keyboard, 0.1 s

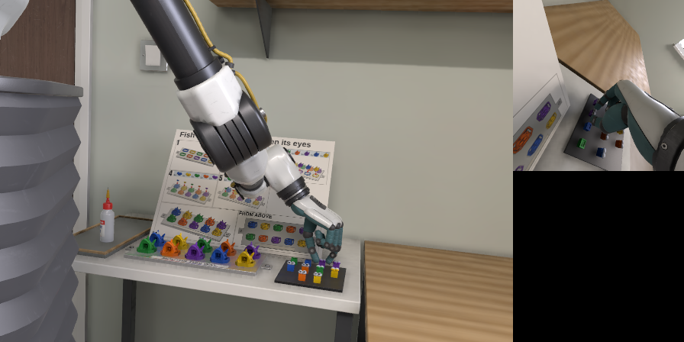R 161 306 966, 4 100 -1, 97 -5 -23, 4, tips 15 33 124, 16 60 125, 6 44 71, -10 40 63, -21 40 57. Base. Camera 336, 1 13 99, 100 -6 0

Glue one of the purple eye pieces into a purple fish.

> r3 x4
